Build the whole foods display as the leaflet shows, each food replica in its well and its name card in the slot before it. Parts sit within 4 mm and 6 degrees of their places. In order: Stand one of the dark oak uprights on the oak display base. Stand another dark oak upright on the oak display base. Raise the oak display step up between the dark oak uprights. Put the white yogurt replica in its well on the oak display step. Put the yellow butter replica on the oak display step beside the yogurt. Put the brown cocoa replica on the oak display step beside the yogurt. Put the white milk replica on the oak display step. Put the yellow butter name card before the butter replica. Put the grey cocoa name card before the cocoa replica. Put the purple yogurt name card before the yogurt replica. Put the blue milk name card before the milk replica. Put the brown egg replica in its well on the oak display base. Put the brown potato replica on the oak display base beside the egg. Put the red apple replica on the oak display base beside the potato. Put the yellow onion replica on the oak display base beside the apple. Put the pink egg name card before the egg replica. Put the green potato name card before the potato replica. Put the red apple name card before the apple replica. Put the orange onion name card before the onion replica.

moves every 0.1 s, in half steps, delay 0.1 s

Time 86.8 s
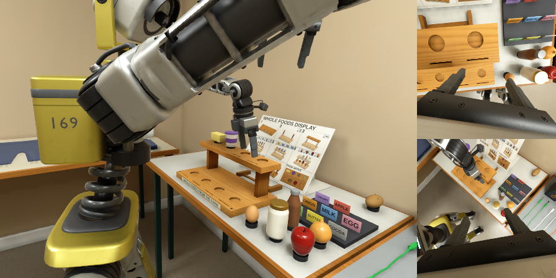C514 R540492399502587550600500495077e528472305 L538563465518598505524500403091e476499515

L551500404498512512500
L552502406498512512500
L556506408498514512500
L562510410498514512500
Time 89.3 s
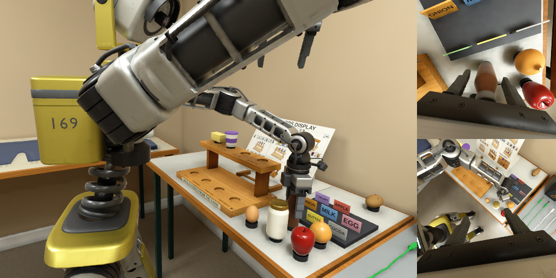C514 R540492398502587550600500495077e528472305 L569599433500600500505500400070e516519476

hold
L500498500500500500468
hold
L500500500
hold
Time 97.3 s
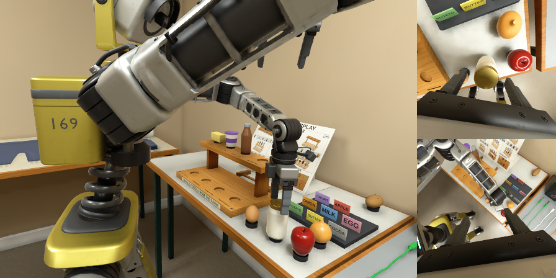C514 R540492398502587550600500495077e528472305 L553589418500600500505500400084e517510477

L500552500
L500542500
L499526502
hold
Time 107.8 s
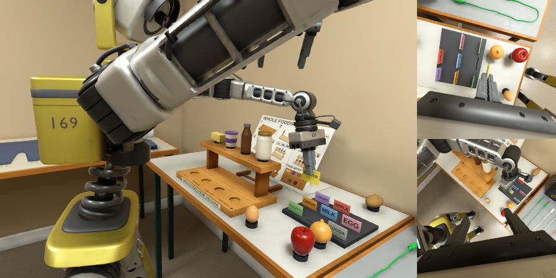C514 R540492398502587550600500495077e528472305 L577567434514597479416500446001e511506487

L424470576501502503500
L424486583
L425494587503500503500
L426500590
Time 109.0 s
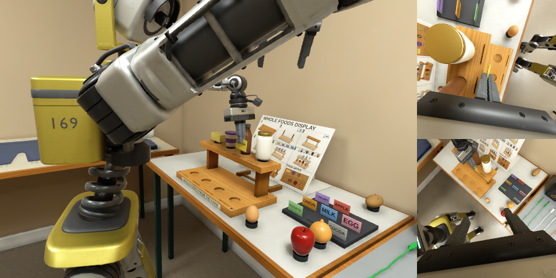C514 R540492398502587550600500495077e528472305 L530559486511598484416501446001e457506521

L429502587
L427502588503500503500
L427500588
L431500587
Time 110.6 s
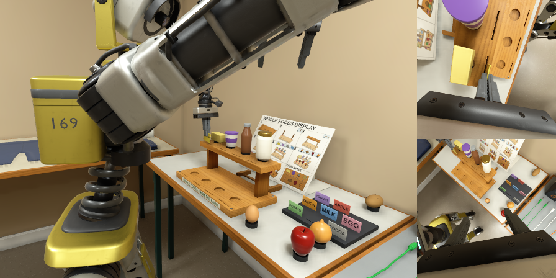C514 R540492398502587550600500495077e528472305 L499566542508599487416500446001e430509519

hold
L503504503
L505506504
L503508503
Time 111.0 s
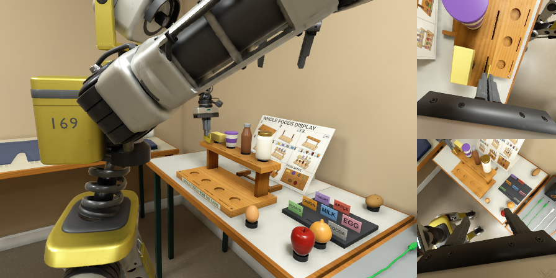C514 R540492398502587550600500495077e528472305 L500566542508599488416500446001e430509519

L503508499
L504504495
L507502492
L510504491
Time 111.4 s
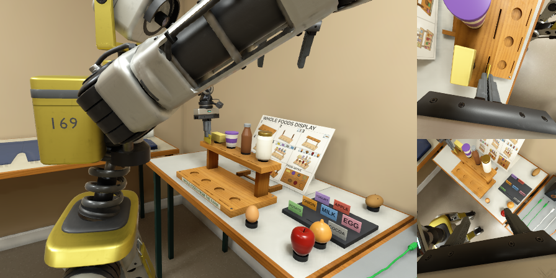C514 R540492398502587550600500495077e528472305 L500567542508599488416500446001e431509519

L510504491
L510504491
L507502492
L504500495
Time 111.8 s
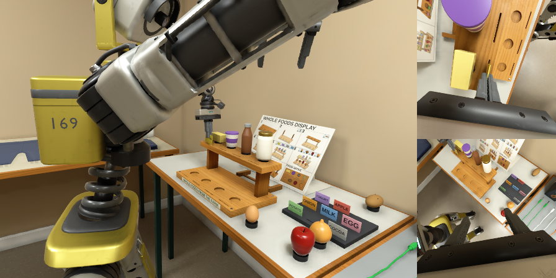C514 R540492398502587550600500495077e528472305 L502568540507599488416499446001e431509519

L501502498
hold
hold
hold
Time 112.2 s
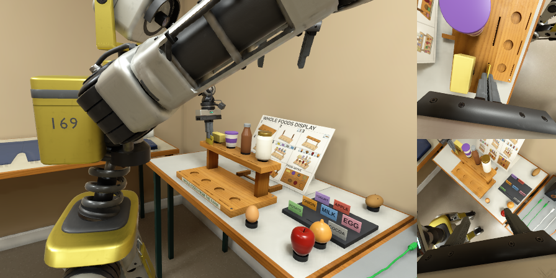C514 R540492398502587550600500495077e528472305 L502568540507599488416500446001e432509519

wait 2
L501502496
L504504495
L503508499493500495500
L499508502486500491500
L496508505486500491500
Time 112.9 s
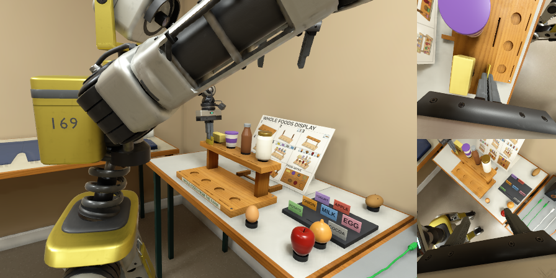C514 R540492398502587550600500495077e528472305 L503569539509599486416500446001e432509519

L498508506488500491500
hold
hold
hold
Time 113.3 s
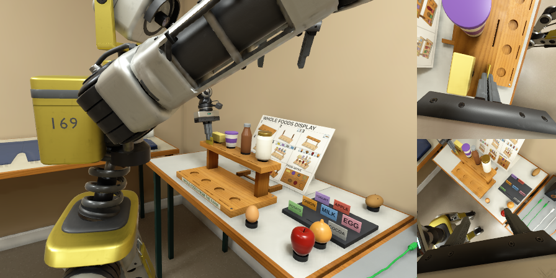C514 R540492398502587550600500495077e528472305 L502570540514596478416500446001e431509519

L500502500500500500511
hold
hold
hold
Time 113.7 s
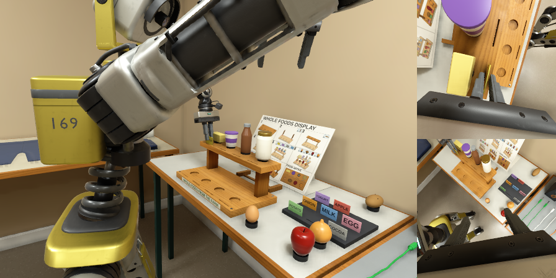C514 R540492398502587550600500495077e528472305 L502571540514596478416500446012e431509519

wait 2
L496476505
L495452509
L495444502
L498452482
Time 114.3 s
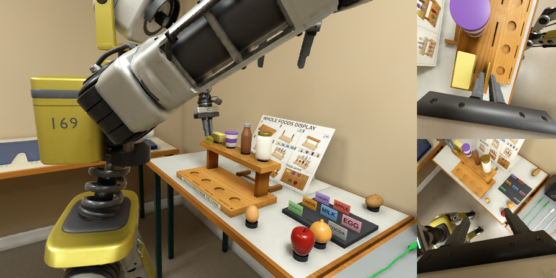C514 R540492398502587550600500495077e528472305 L502564541515596478416500446012e430509519

L510466446
L518480413498500499500
L525492394496500499500e491506495
L524496390496500499500e497506497
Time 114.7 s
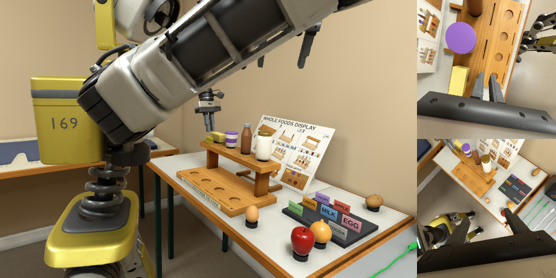C514 R540492398502587550600500495077e528472305 L504558528515596478416500446012e427509518

L524498390494500498500e504502500
L527498388494500498500e510498502
L527500388494500498500e519498505
L529500389495500496500
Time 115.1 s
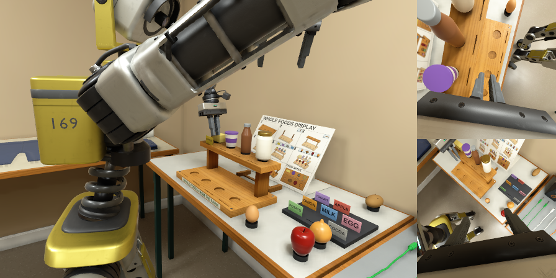C514 R540492398502587550600500495077e528472305 L509557504516595475416500446012e428510518

L532502392495502496500
L536504394494502498500
L545510397494500498500
L552514400495500496500
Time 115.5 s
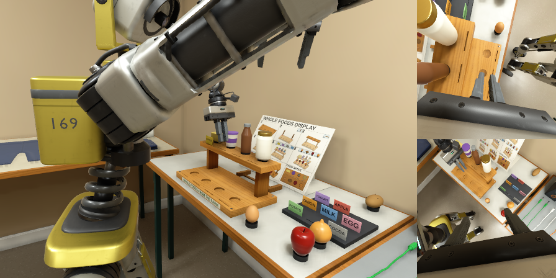C514 R540492398502587550600500495077e528472305 L517558481518594472416500446012e437508520

L563518406495500496500e596488500
L568522415494500498500e605486494
L577528424495500496500
L585532432495500496500
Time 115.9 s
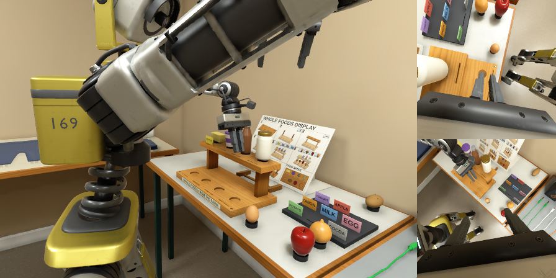C514 R540492398502587550600500495077e528472305 L530562462519593469416500446012e457506521

L590536442495498496500
L594538448495498496500
L595540452495500496500
L598540455495500496500
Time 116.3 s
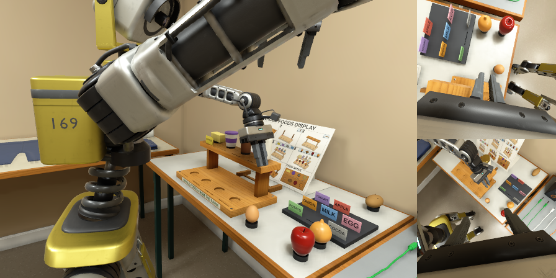C514 R540492398502587550600500495077e528472305 L549570449522591465416499446012e479508515

L597540457
L596540459497500497500
L596542459496500494500
L596546459496498494500
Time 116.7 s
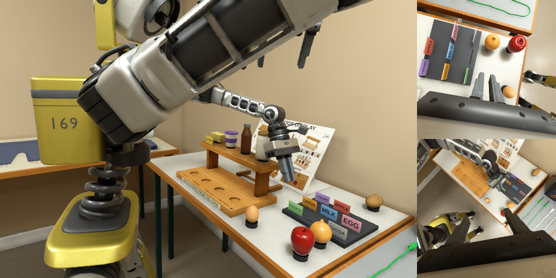C514 R540492398502587550600500495077e528472305 L569579440523590462415499447012e497513503

L595550459
L588554458497500497500
L573558465
L554556475
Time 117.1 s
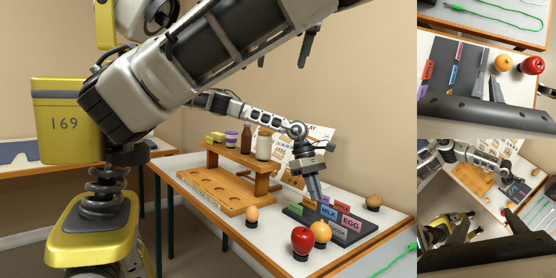C514 R540492398502587550600500495077e528472305 L588589430524588460416499446012e510522486

L530536488
hold
hold
L500500504
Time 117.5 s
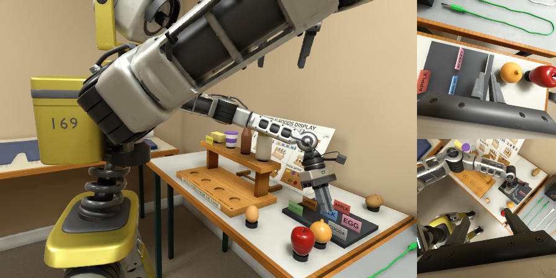C514 R540492398502587550600500495077e528472305 L593596427525588460416500446012e515528475

L502504501500500500510
L506518496
L510534491500498500500
L511542487
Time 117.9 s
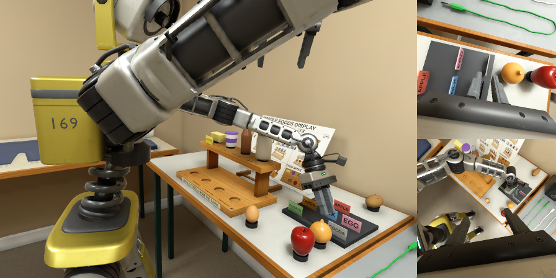C514 R540492398502587550600500495077e528472305 L594598427525588460416500446022e515528474

L512538485
L506522489
hold
hold
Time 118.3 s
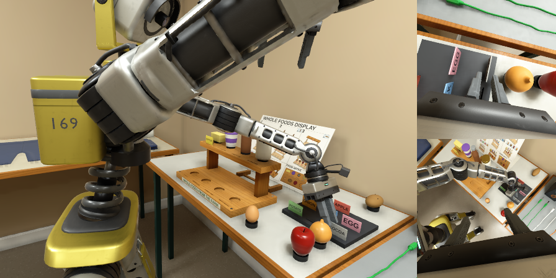C514 R540492398502587550600500495077e528472305 L596604424525588460416500446022e516533466

hold
L502500501501500498478
hold
hold
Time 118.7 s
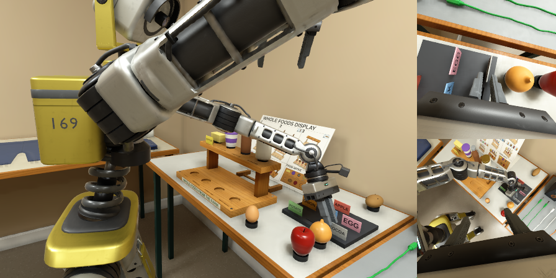C514 R540492398502587550600500495077e528472305 L596604424526588460416501446003e516533467

L499500502
hold
hold
hold
L502476501
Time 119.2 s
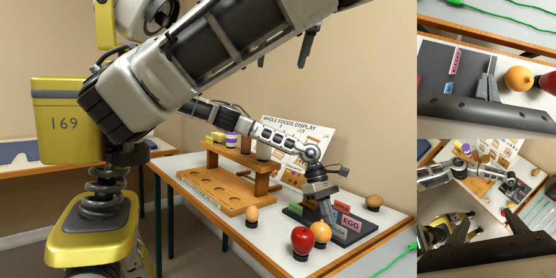C514 R540492398502587550600500495077e528472305 L595604424526588460416500446001e516533467

L499450502
L483432511
L463432520e485448575
L442430534501500503500
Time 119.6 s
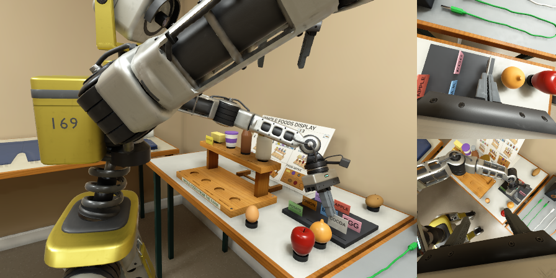C514 R540492398502587550600500495077e528472305 L594596425526588461416501446001e515528473

L427430541503500503500
L419432546503500503500
L416434548503502503500
L415438549503502503500
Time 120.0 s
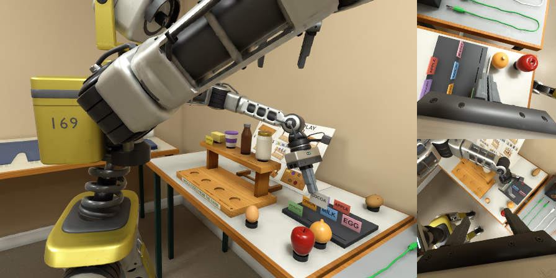C514 R540492398502587550600500495077e528472305 L580581433526589462416501445001e507516492

L417440550503500503500
L418444555503500503500
L419446562503502503500
L421452569503502503500
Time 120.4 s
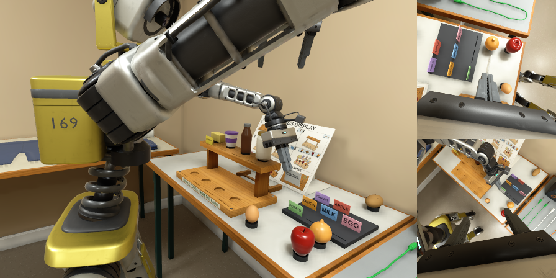C514 R540492398502587550600500495077e528472305 L563568444524590465416501445001e492508507

L423458576503500503500
L428466584503500503500
L434472591503500503500
L440480597503502503500
